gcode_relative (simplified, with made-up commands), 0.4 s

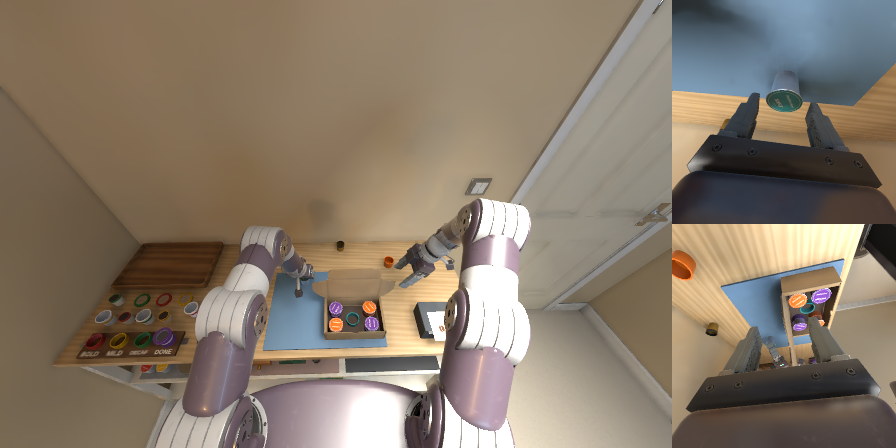R 486 -232 219, 0 46 -89, -100 -1 0, 66. L 591 134 70, 43 -5 -90, 11 99 0, 66. Base. Camera 27 -1 904, 72 0 -69, 0 -100 0

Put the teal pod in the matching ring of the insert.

T1 G91 G1 X0.0 Y-0.1 Z0.0
T2 G91 G1 X0.2 Y-0.2 Z-10.0
